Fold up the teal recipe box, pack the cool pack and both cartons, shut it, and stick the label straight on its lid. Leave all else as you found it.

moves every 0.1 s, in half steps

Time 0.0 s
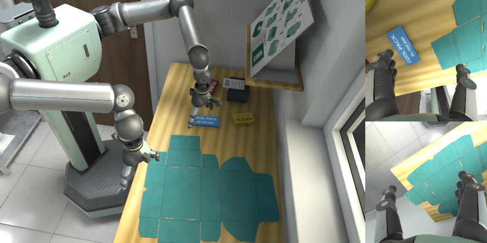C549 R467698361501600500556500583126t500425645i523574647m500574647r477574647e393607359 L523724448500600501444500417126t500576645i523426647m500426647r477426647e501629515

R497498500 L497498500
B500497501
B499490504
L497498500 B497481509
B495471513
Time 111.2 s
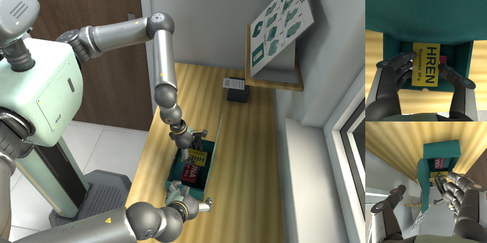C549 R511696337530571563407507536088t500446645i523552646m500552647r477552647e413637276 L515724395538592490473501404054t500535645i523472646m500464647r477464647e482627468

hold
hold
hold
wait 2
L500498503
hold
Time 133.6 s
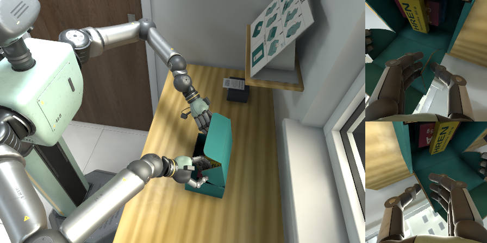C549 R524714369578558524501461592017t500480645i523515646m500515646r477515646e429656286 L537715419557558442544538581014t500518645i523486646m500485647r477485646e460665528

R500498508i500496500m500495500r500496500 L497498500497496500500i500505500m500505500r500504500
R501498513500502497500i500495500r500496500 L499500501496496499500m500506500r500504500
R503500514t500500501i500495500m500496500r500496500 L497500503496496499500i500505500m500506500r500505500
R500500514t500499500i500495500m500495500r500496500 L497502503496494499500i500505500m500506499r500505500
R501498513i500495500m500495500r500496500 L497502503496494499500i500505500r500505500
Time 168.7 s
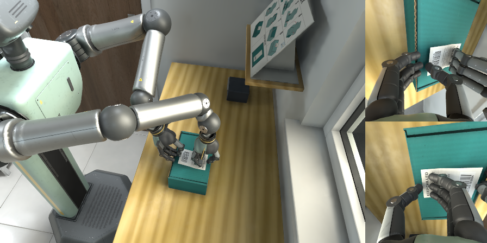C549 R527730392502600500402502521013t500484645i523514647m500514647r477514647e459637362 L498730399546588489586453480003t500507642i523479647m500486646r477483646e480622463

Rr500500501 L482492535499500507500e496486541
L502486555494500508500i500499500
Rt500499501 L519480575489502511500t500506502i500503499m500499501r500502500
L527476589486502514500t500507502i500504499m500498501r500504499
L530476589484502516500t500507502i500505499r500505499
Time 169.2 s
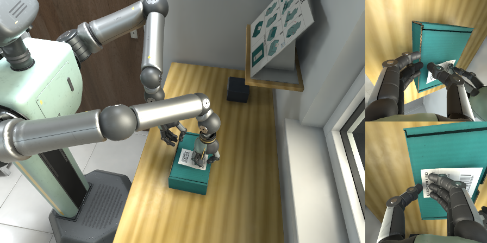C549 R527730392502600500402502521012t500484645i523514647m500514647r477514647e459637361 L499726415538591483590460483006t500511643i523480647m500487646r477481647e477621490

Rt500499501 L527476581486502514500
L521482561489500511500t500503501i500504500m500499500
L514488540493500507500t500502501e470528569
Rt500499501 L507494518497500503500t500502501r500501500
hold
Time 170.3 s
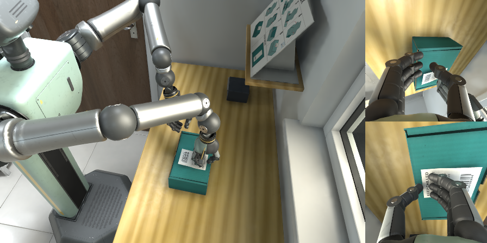C549 R528730392503600500402503521012t500484645i523514647m500514647r477514647e459637361 L504722430530592474593466486013t500516645i523485647m500485646r477485647e467626515

Rm500499500 L503502494
Rm500499500 L501502496
Rm500499500
Rm500499500
Rm500501500
R499512496m500501500 L504496504t500503500i500497500m500497500r500497500
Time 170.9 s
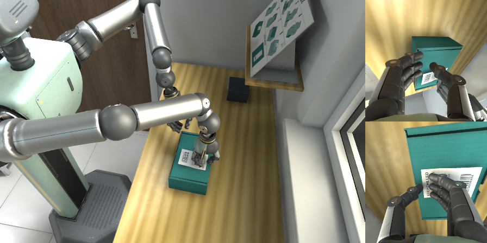C549 R528730392503600500402503521012t500485645i523514647m500514646r477515647e459637361 L504722429529592474593466486013t500516645i523485647m500485646r477485647e468627514

R499496496m500501500 L514488517500500503500t500507500i500493500m500493500r500494500
R490486499m500500501 L524478530499502507500t500510500i500490500m500490500r500491500
R470482504501500501500t500499500m500499500 L534466542500502508500t500511500i500489500m500489500r500489500
R452484509500500503500t500500499i500501500m500499500 L535460549500502508500t500512500i500489500m500488500r500488500
R446488509500500503500 L537460551499502510500t500512500i500488500m500488500r500488500
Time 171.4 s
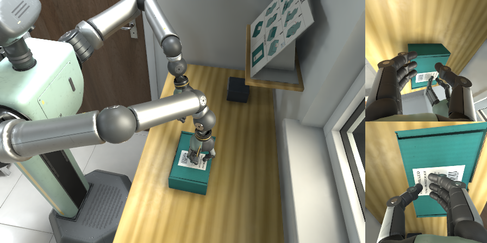C549 R521727393501600500402501521013t500484645i523514647m500514647r477514647e459632356 L513715440523594473595473484041t500530645i523471647m500471647r477471647e463626521

R452498509501500504500 L538464549497502508500t500512500i500489500m500489500r500489500
R470512504 L541466549500502508500e489488509
R486522503 L537468542500502508500e494486500
R494526500 L526476531e499488496
R496520499 L514486520500500503500e500498500
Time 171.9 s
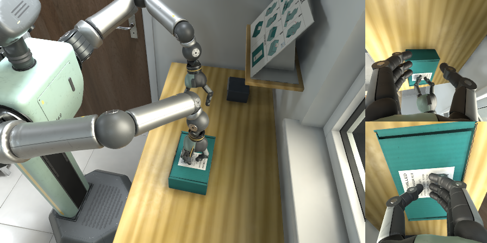C549 R517730394500600500402500521011t500485644i523514647m500514647r477514647e459633352 L521708451516594471596479483059t500539645i523463647m500463646r477463647e459624524

R494514497t500499501 L506492508e503500497
R494506497
R494490497t500499502r500501500
R483478500
R460478506
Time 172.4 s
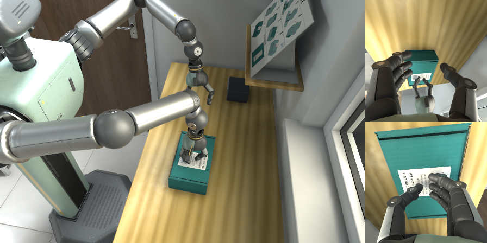C549 R514728395500600500402500521012t500484645i523514647m500514647r477514647e458631351 L523708452515595471596480483059t500539645i523462647m500462646r477462647e459624524

R449488509t500501500
R460504506t500500499
R477518503
R489526500
R496522499
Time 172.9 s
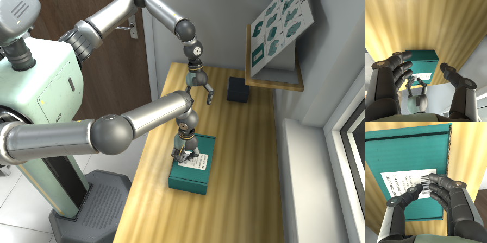C549 R508731396500600500402500522011t500485644i523514647m500514647r477514647e458631347 L522707452515595471596479483059t500539645i523462647m500462646r477462647e459624524

hold
R496504499
R496488499t500499502m500501500
R496474499t500499502
R499464499t500500501
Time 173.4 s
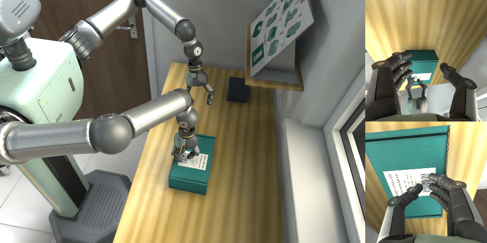C549 R507728396500600500402500521012t500484645i523514647m500514647r477514647e458630346 L523708452515595471596480483059t500539645i523462647m500462646r477462647e459624524

R497468497
hold
hold
hold
R499498499
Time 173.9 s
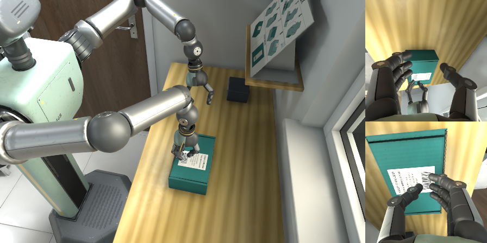C549 R507725396499600500402499521013t500484646i523514647m500514647r477514647e457628346 L523707452515595471596479483059t500539645i523462647m500462646r477462647e459624524

hold
hold
L493496499
R497496500
hold
hold
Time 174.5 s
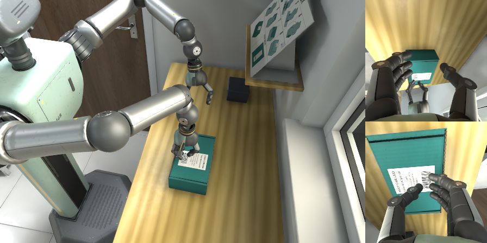C549 R507724396499600500402499521013t500484646i523514647m500514647r477514647e457627346 L522707452515595471596479483059t500539645i523462647m500462646r477462647e459624525

R497500497
R497496497t500499499i500501500m500501500r500501500
R496476490501500499500t500496499i500504500m500504500r500504500
R494452480503500497500t500492500i500508500m500508500r500508500
R490452448506502492500t500490500i500510500m500510500r500510500
R484462417510502487500t500488500i500512500m500511500r500511500e467472388
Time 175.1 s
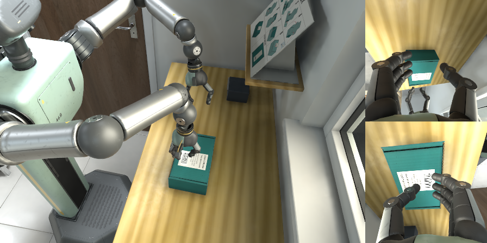C549 R506716389504600503403503522028t500477645i523522647m500522647r477522647e455623338 L522707452515594471596479483059t500539645i523462647m500462646r477462647e459624525

R481472397514502486500t500488500i500512500m500512500r500512500e456480371
R481472394513502484500t500487500i500512500m500512500r500512500
R481472397513502484500t500489500i500510500m500511500r500511500
R483472401513502484500m500507500r500507500
R483474404513502484500
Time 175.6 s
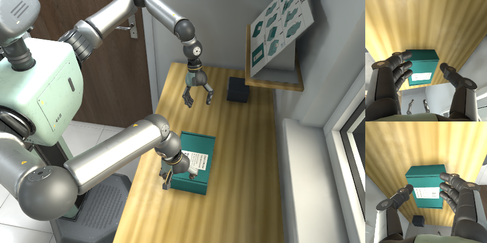C549 R502709361519597515404515525058t500462645i523537647m500537647r477537647e438620303 L522707452515595471596479483059t500539645i523462647m500462646r477462647e459624525

R483476412511500486500
R487484434508500491500i500501500
R491490458504500496500e466502469
R496494479
R497496494501500499500
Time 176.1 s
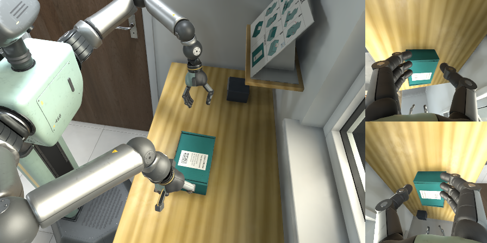C549 R500705348525595521405519526059t500461645i523538647m500538647r477538647e425621289 L522707452515595471596479483059t500539645i523462647m500462646r477462647e459624525

hold
hold
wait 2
R499500501
hold
hold
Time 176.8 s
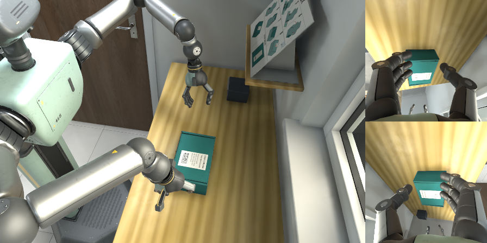C549 R500706349525594521405519526059t500461645i523538647m500538647r477538647e424621288 L522707452515595471596479483059t500539645i523462647m500462646r477462647e459624525

hold
hold
hold
hold
hold
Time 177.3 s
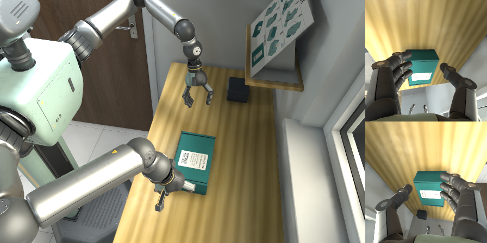C549 R500706349525594521405519526059t500461645i523538647m500538647r477538647e424621288 L522707452515595471596479483059t500539645i523462647m500462646r477462647e459624525

hold
hold
hold
hold
hold
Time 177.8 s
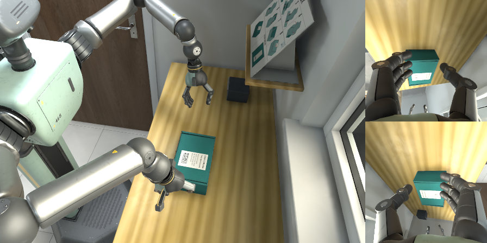C549 R500706349525594521405519526059t500461645i523538647m500538647r477538647e424621288 L522707452515595471596479483059t500539645i523462647m500462646r477462647e459624525

done
